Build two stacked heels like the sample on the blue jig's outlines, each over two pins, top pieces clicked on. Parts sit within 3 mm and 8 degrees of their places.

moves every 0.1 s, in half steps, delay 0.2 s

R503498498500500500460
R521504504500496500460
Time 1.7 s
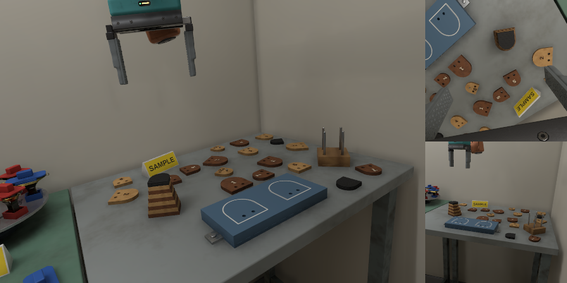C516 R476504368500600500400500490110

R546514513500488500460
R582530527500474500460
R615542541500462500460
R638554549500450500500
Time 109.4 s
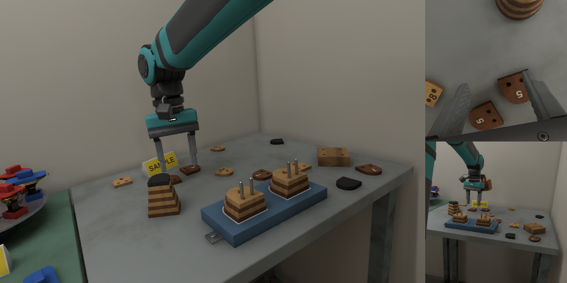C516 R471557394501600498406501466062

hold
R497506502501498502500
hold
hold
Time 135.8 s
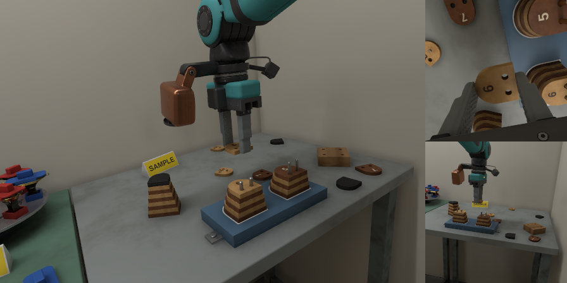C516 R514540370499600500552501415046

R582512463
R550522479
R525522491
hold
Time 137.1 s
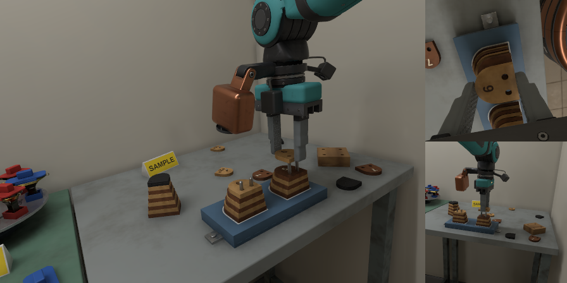C516 R530545363500600501553501416046

R501522497
R501522497
R501520497
R502516499
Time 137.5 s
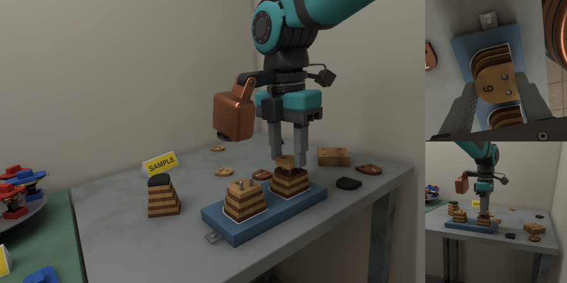C516 R530549363500600501553501415046

R502512499
hold
hold
R501498497
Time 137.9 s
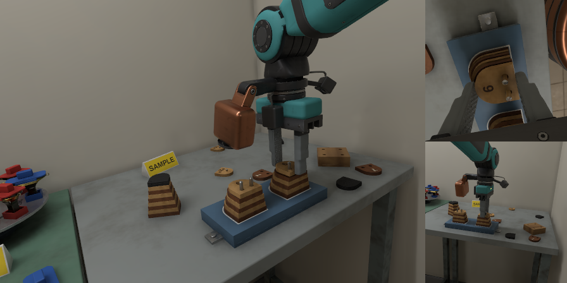C516 R530551363500600501553501415046

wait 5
R499500498
hold
hold
hold
R502498499500500500510
hold
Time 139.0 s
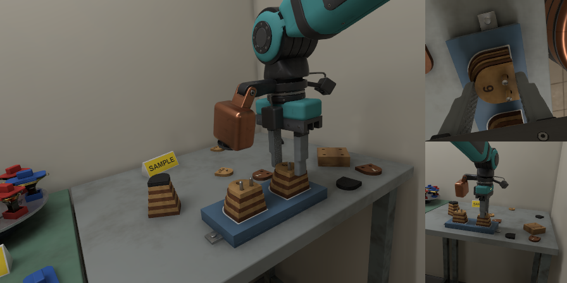C516 R530551363500600500553500415046

hold
hold
R500484500
R499460503
R496438521
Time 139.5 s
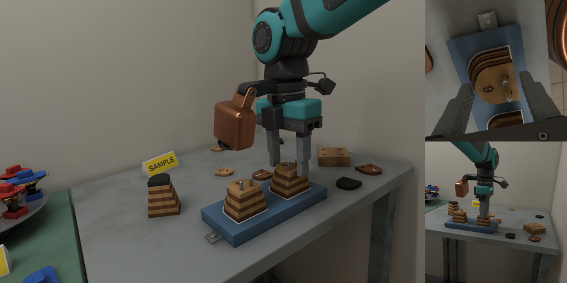C516 R530551363500600500553500415056

R490424552500498500500
R483444585500496500500
R477484614500494500500
R476532621500494500500
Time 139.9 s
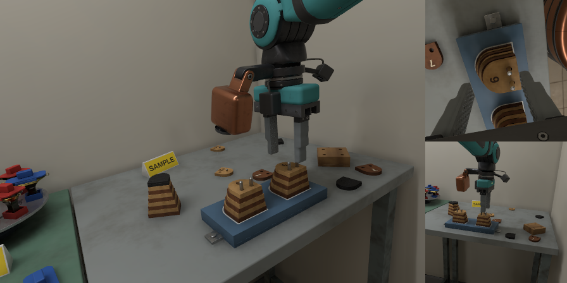C516 R529542367500600501553500415056

R476566617500494500500
R482584595
R487588567
R494580538
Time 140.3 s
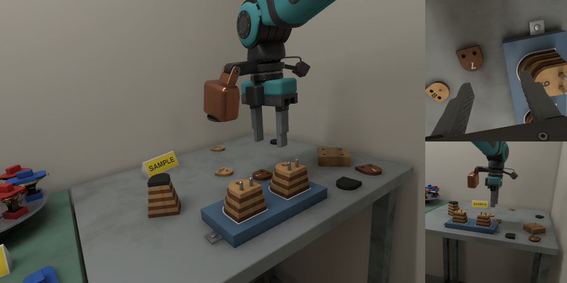C516 R525548388500600500556500417056

R498564517
R501542506
R501520502
hold
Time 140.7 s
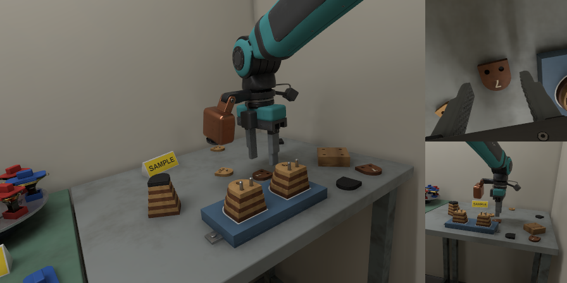C516 R524559393500600500556500417056

R501500497500498500500
hold
hold
R502516499
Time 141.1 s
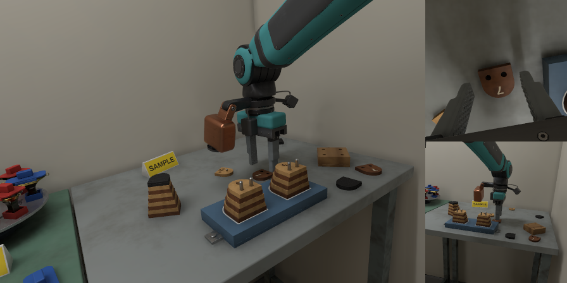C516 R524561393500600500557500418056

R502530499
R502534499
R502524499
R501512497
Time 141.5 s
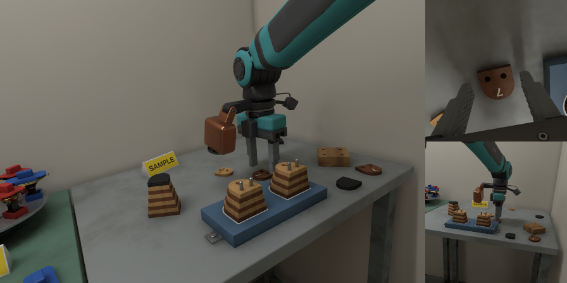C516 R524564393500600500557500418056

R501504497501500502474
hold
hold
hold
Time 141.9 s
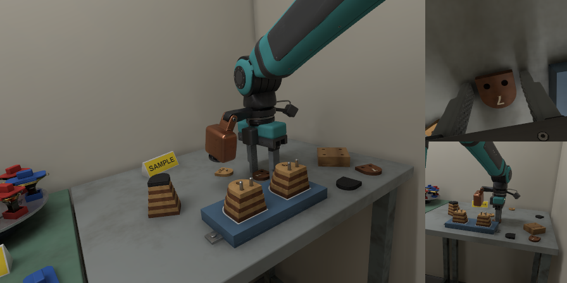C516 R524567393500600500557500418041

R502492499
R500468496500502500500
R498436488500508500500
R489406465500526500500
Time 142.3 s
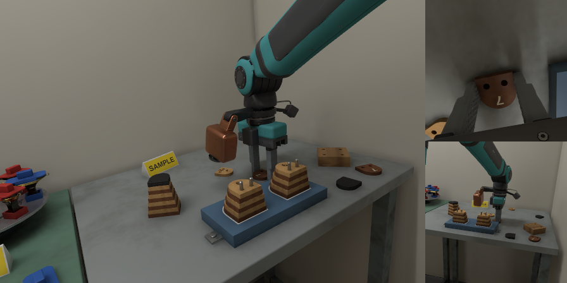C516 R524565393500600500557500418041

R482392439500548500500
R475404418500572500500
R469428405500590500500
R468454403500600500500
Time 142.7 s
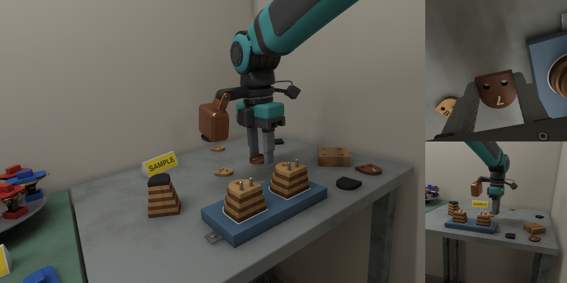C516 R521549383500600501533501405041

R468470403500606500500
R469478407498608501500
R469480407499608503500
R469480405499606503500
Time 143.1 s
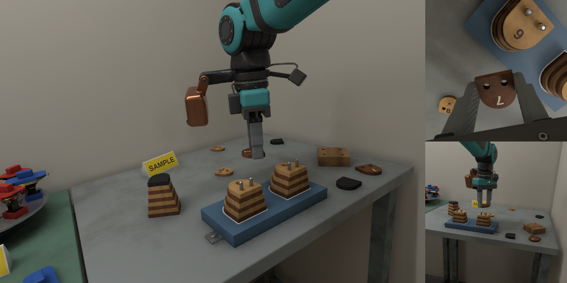C516 R516545370501600501483501402041

R469482405501604502500
R471484408500592500500
R474490416500578500500
R479498434500556500500
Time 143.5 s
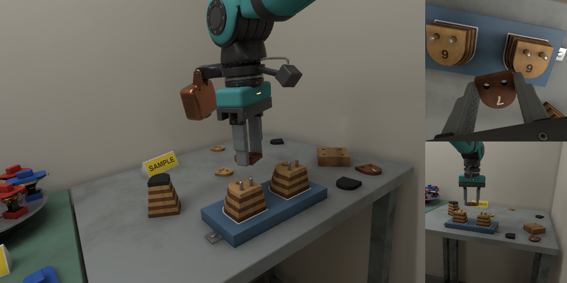C516 R511542355500600501432500427041

R485508453498538501500
R492508473
hold
hold
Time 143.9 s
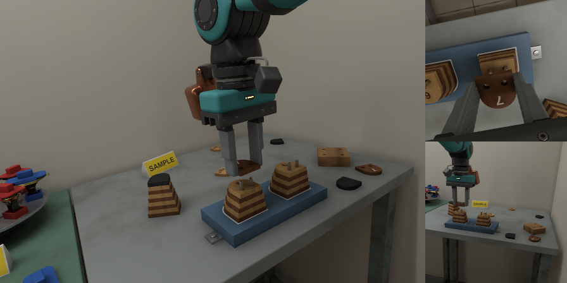C516 R508543347500600500415500447041

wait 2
R502504499
R503510501
R503514501
R502514499
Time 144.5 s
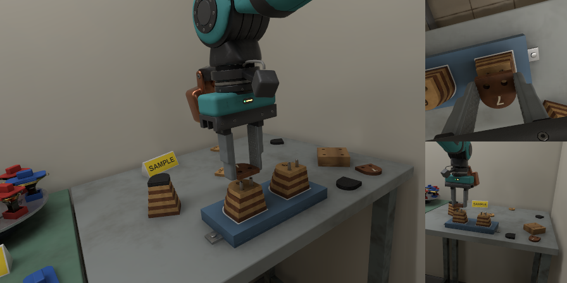C516 R508544346500600500415500448041

R502514499
R502514499
R502512499
R502508499
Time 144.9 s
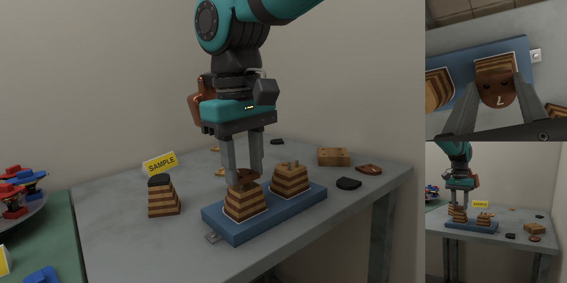C516 R508547346500600500415500448041

R501508497
R501508497
R501508497
hold
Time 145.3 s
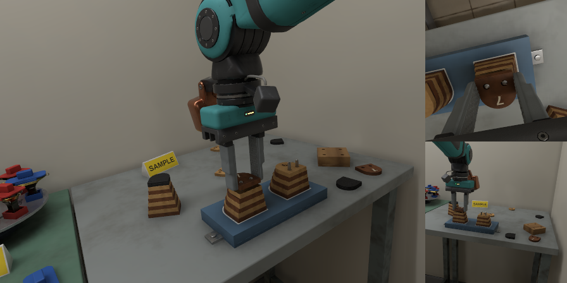C516 R508548346500600500415500448041

R502500499
hold
hold
R502498499500500500517
hold
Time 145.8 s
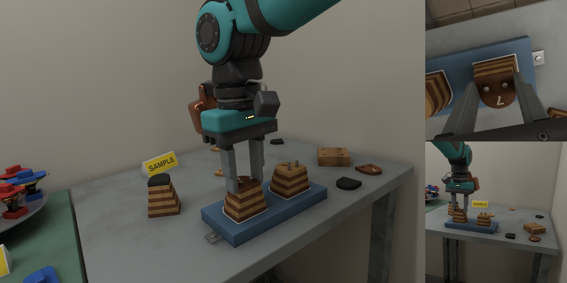C516 R508549347500600500415500448041

hold
hold
R504482500
R510456501502498499500
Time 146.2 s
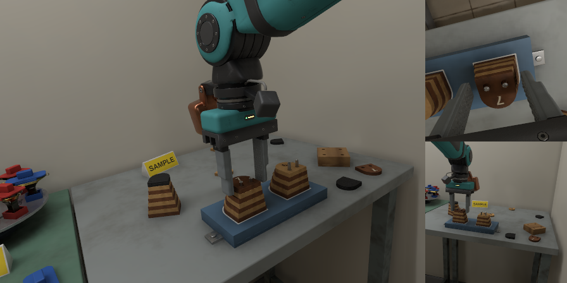C516 R508549347500600500415500448058

R534438515502488499500
R571438533501474502500
R607458552500458500500
R629490563500446500500
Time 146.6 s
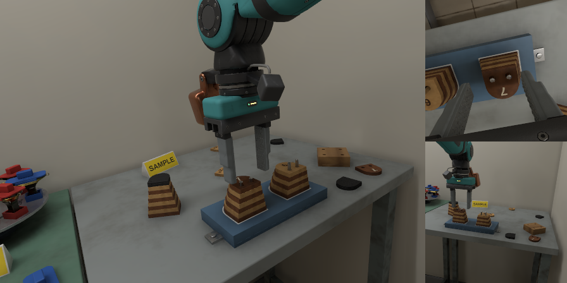C516 R512542349500600500418500443058

R637512565502436499500
R638528567502430499500
R640532566502426499500
R640536566501424497500
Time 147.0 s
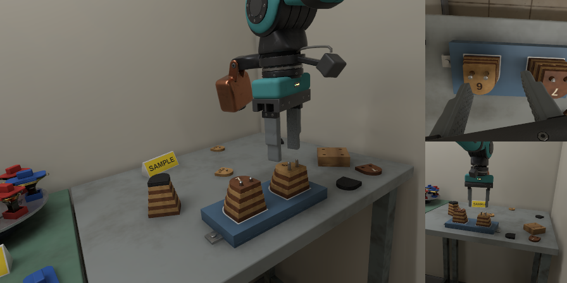C516 R533542359499600500440500420058

R638536567501424497500
R638536567501424497500
R638536567502428499500
R638538567502432499500
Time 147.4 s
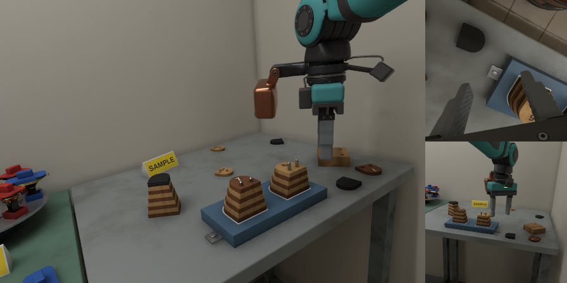C516 R554548370499600500477500403058

R628542561502442499500
R611546555501454497500
R584548540501468497500
R553546525501480497500
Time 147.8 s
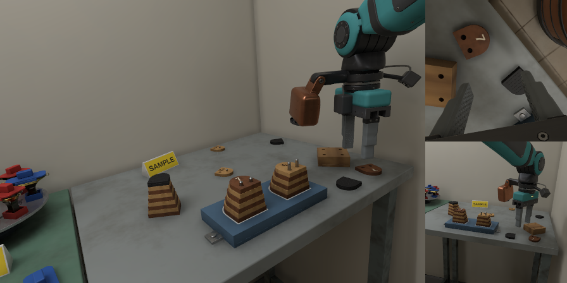C516 R577555381499600500514500401058

R527536512
R512522505
hold
hold
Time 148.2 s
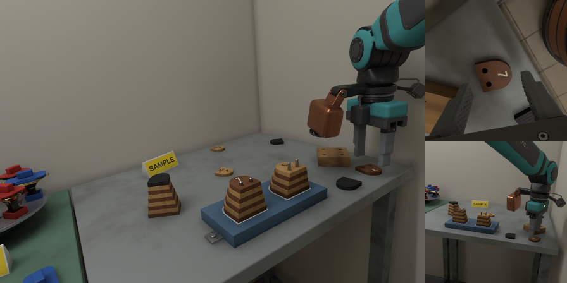C516 R582561384500600500520501402058

hold
hold
R499516498
R499530498
R497534499
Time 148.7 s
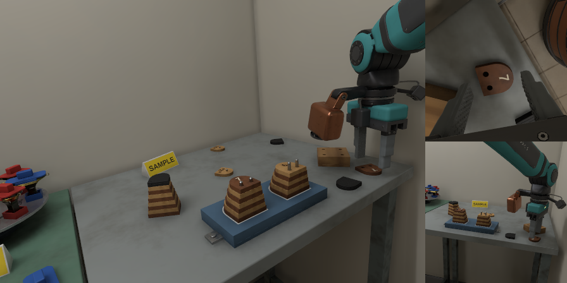C516 R582562384500600501520501402058

R497524499
R499512498
R501504497500500500474
hold
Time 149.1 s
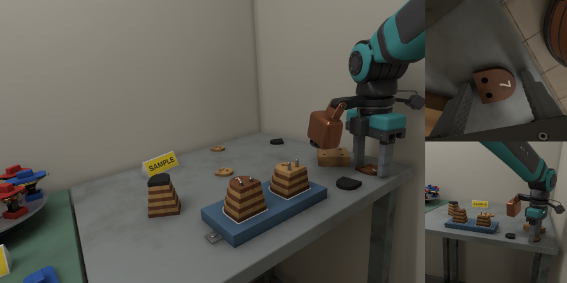C516 R581566384500600501520501402058

hold
hold
R499494498
R496466497500504500500
R488434495500512500500
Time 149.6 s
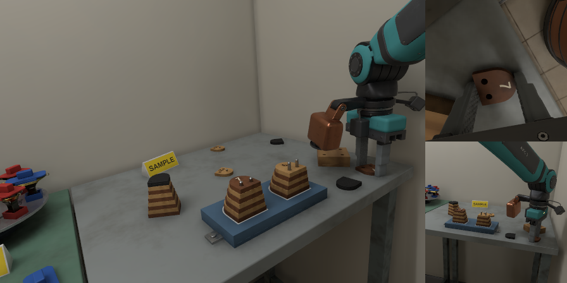C516 R582567384500600500520500402043

R469406485500536500500
R448398477500562500500
R432414469500586500500
R427436468500602500500
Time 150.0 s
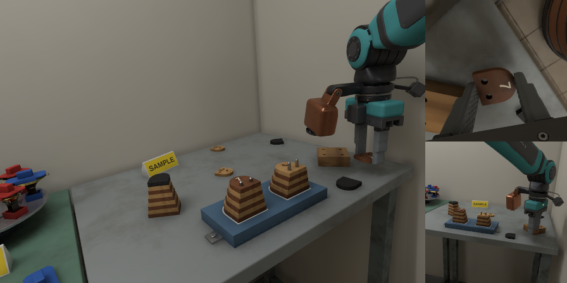C516 R576553382500600500499500400043

R428460469501610502500
R431474470501614502500
R433482471501614502500
R436484472501614502500
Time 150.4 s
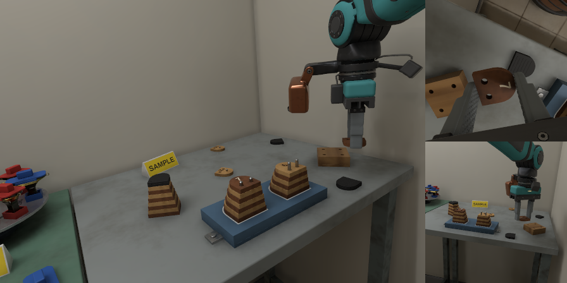C516 R566547378500600500449501414043

R439486472501616502500
R439488472501616502500
R439488472499616503500
R436488472498614501500
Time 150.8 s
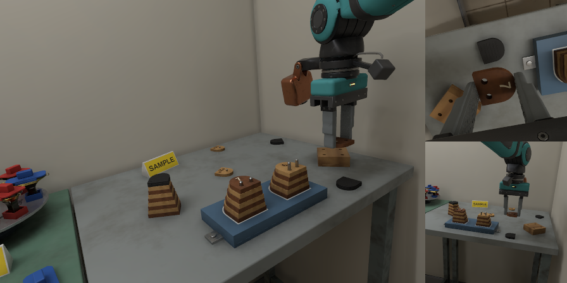C516 R556545373500600501408500461043

R436486472498614501500
R433486471500614500500
R432486469500614500500
R430488468501610502500
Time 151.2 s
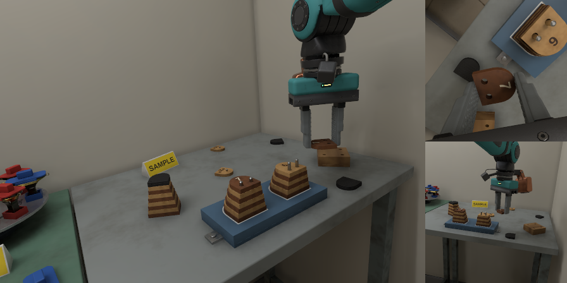C516 R546543369500600500403500523043

R431490470501600502500
R436494472498586501500
R449502478498564501500
R463510484498544501500
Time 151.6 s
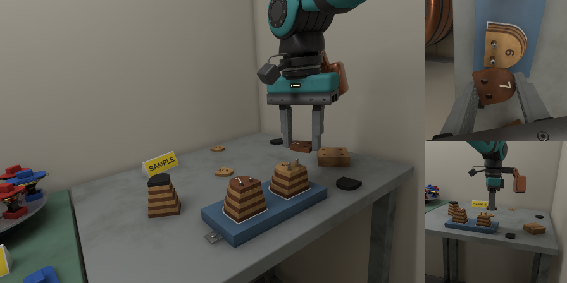C516 R535542364500600501431499572043

R481510490500524500500
hold
hold
hold
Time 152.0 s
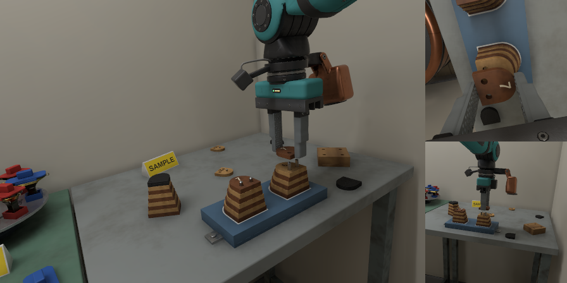C516 R530543363500600500446500584043

hold
R501502497
R501508497498502501500
R501512497
R502514499
R503516498
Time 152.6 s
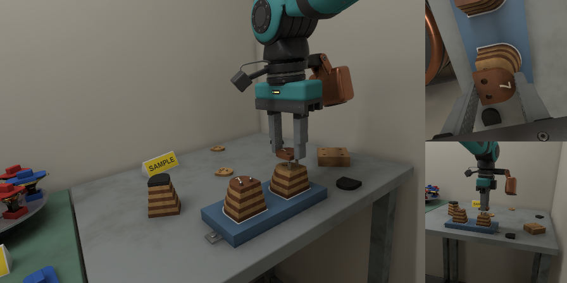C516 R530544362500600500447500585043

R503516496500502500500
R503514496
hold
R502508499
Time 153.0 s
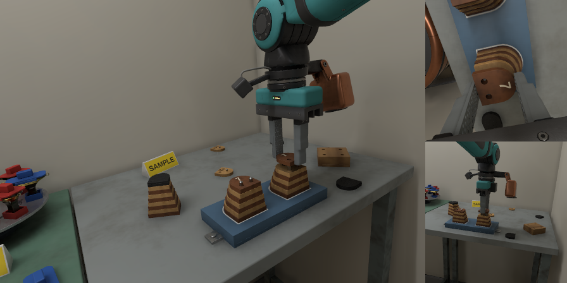C516 R530547362500600499448500585043

R502508499
hold
hold
hold
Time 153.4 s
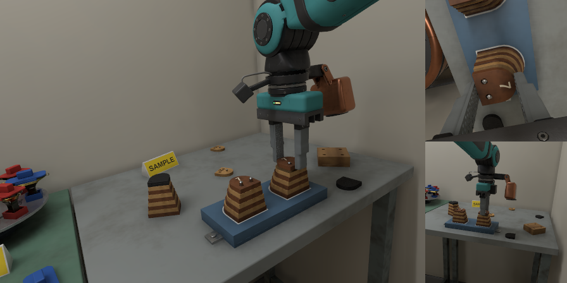C516 R531549362500600499448501585043

hold
R501498497503500501510
hold
hold
R502498499500500500500
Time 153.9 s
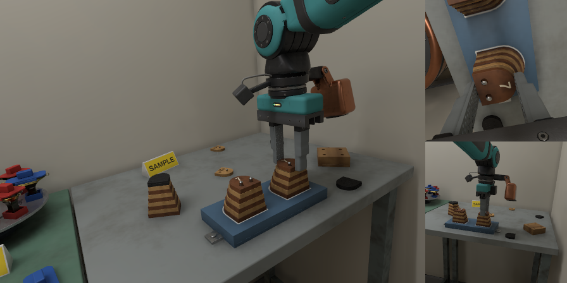C516 R531549362500600500448500585053

R498484501
R495458507500504500500
R478444526500518500500
R455446559500538500500
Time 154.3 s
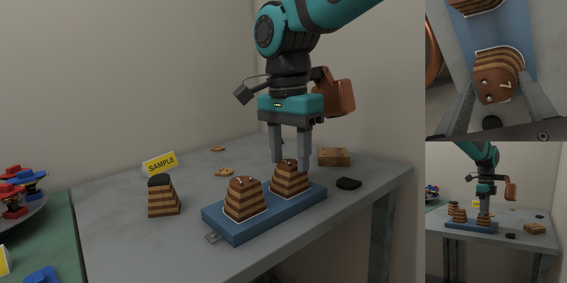C516 R531548362500600500448500585053

R433472586500560500500
R423504603500576500500
R421528604500586500500
R423540603500590500500
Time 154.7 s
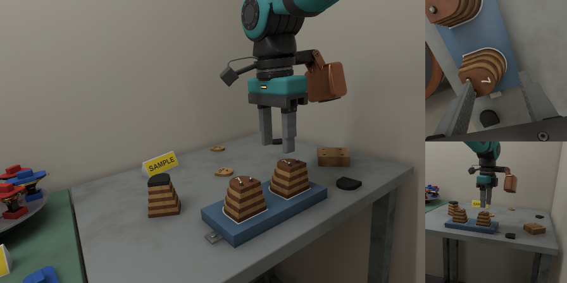C516 R523541372500600500467500595053

R422546601500588500500
R422550601501586502500
R428554593501574502500
R439556583501560502500
